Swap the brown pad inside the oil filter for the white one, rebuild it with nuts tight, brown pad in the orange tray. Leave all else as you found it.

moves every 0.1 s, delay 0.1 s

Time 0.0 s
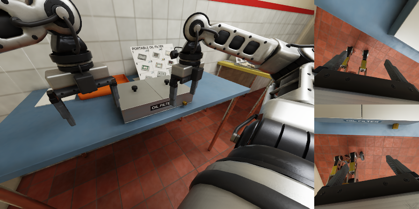C535 R524555332500600500576500566110e591521315 L456550305500600500576500565110e415512248 E459536

hold
R500497500 L500497500
R500490500e500490500 L500490500e500491500
R500483500e500483500 L500483500e500482500
R500481500e500481500 L500481500e499480500
R500486500e500485500 L500486500e499485500
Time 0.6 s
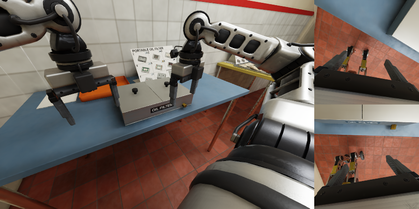C535 R524554332500600500576500566110e591522315 L456550305500600500576500565110e415513248 E459536

R500493500 L500493500
hold
hold
hold
R500500500
hold
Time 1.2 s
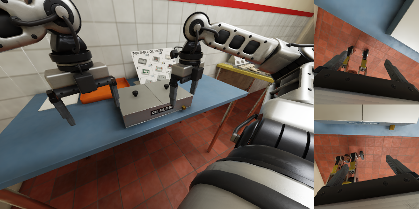C535 R524554332500600500576500566110e591521315 L456550305500600500576500565110e415512248 E459536

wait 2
R501500500500501500500
R502500500
R502500500500502500500e503500498
R502500500e502499498
R502500501500502501500e502501498
R503501501499503501500e503501497
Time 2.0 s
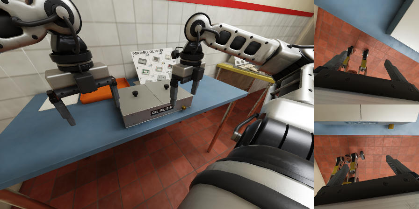C535 R525555332500600500577500564110e592522315 L456550305500600500576500565110e415512248 E459536

R504501501499503500500e503503498
R503501500500503500500e503503498
R503501500500504501500e503502497
R503501500499504501500e504503497
R503501500499504501500e503505498
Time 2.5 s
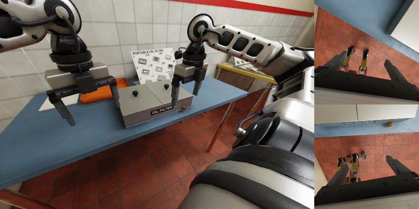C535 R527555333499600499580501559110e594523313 L456550305500600500576500565110e415512248 E459536

R503501500499504501500e503505498
R503502500499504501500e504504497
R502502500499504501500
R501502500499504501500
R501502499499504501500e501506500
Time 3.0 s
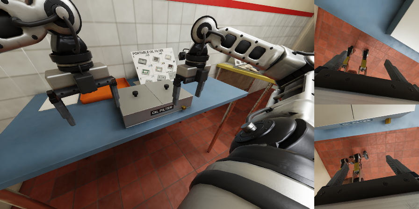C535 R528556333496600497585505552110e595526313 L456550305500600500576500565110e415512248 E459536

R500502499499504501500e501508501
R500503499499503501500e501507501
R500503499498503501500e500505501
R498502499499503501500e499505502
R498502499499503501500e499505503
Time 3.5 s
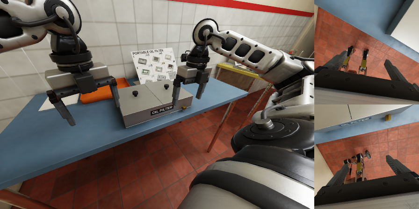C535 R529557332494600495588508546110e595529312 L456550305500600500576500565110e415512248 E459536

R498502499499503501500e498505503
R497501499499503501500
R496501499499502500500
R496501499499502500500
R496501500
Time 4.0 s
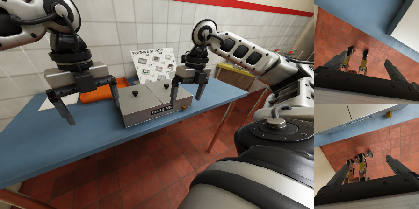C535 R527558332492600494591510541110e594531314 L456550305500600500576500565110e415512248 E459536

R497500500500502500500
R497500499500502499500e497501503
R496499499500502499500e497499503
R497499500500502499500e495502504
R498499500501502499500e495504504
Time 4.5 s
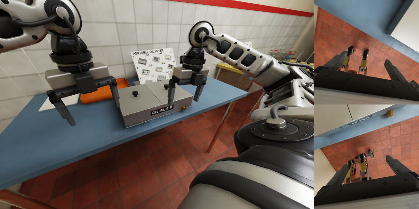C535 R525559331493600494592509538110e592533316 L456551305500600500576500565110e415512248 E459536

R498499500501501499500e495504505
R498498500501501499500
R498498501501502498500
R499498501501502498500
R500498500501502499500
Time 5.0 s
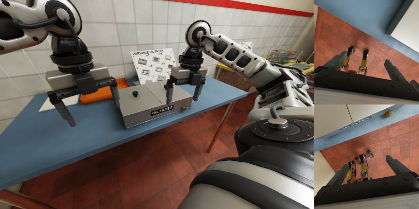C535 R524558331495600496593506535110e589535319 L456551305500600500576500565110e414512248 E459536

R500498500501502499500
R500498501501502499500
R500498501501502498500
R501498501501502498500
R501498501501502499500
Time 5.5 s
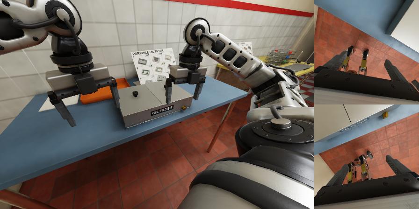C535 R524557332498600498595503531110e587536320 L456551305500600500576500565110e415512248 E459536

R501498501
R501499500501501499500
R501499500501501499500
R500499501501501499500
R500499501
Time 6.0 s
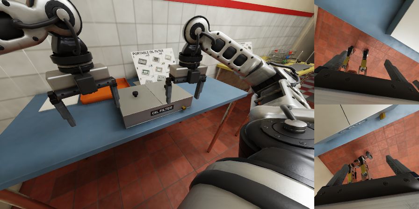C535 R524556332499600500596501529110e587535321 L456551305500600500576500565110e415512248 E459536

Re503495497
Re504494496
hold
hold
Re502498498
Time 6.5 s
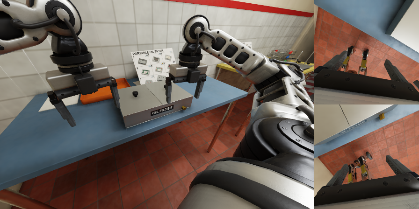C535 R524556332500600500596500528110e588532320 L456551305500600500576500565110e415512248 E459536

R500500500
R498500498500504500460 L498501498500499500460
R483501489500520500460 L490502486500491500460
R467502479500536500460 L480504474500483500460
R458503474500544500476e468490521 L474505468500479500472
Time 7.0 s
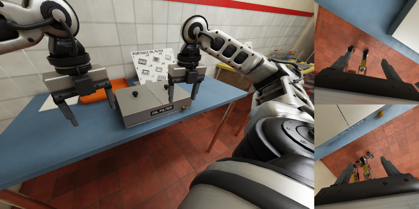C535 R521556330500600500599500515069e585532322 L454551302500600500572500570074e411512246 E459536

R458503473500547500500e468479518 L474505466500478500500
R458502472500549500500e465470515 L475505466500478500500
R457503472500550500500e463464511 L474505465499478500500
R456503472500551501500e460461506 L473505465499477500500
R455503471500552501500e454465504 L473505464500476500500
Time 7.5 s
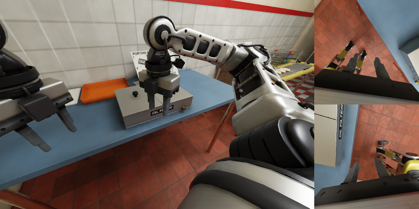C535 R498558315501600500574500433045e566520331 L440554284500600500538500593046e396513229 E459536

R454503470500553501500 L473505463500476500500
R453503470500553501500 L472506463499476499500
R453503471499553501500 L472506464499476499500
R453503471499553501500e447477487 L472505464499477500500
R453503470500553501500 L472505463499477500500
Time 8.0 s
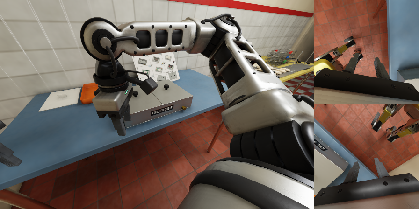C535 R473559299501600500484500401045e538504331 L425557264501600500492500600046e385517205 E459536

R453503470500553501500 L472506463500476500500
R453503470500553501500 L472506463500476500500e500508450
R453503470500552501500 L472505464499476500500e503509452
R453503470500552501500 L473505464499476501500e506510453
R453503471500553501500 L472506463499476501500
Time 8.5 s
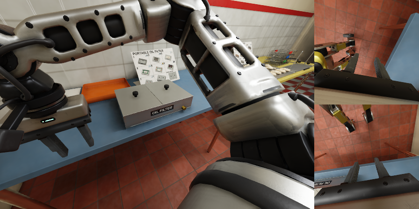C535 R448561283501600500408501460045e509494318 L409560244501600500448500586046e383522178 E459536

R453503471500553501500 L472505463500476500500
R453503470500553501500 L472505463500477500500
R462502476500543501500 L478504471500481500500
R481501488500521501500 L489502486
L498500498499498501500
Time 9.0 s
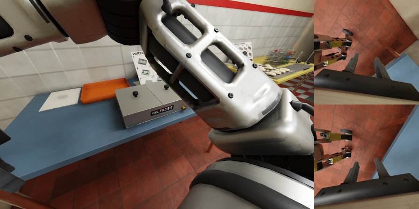C535 R424563267501600501414500551045e488493297 L395563225501600501417500556046e391529155 E459536

hold
R500499500499500500500 L500500500
hold
hold
B500500498
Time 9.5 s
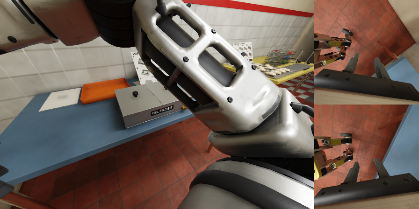C535 R422563267500600500417500555045e487493295 L394563224500600500416500554046e391529155 E459536

B500500493
B500500485
B500500477
R500500501 L500500501 B500500469
L500500501 B500500461
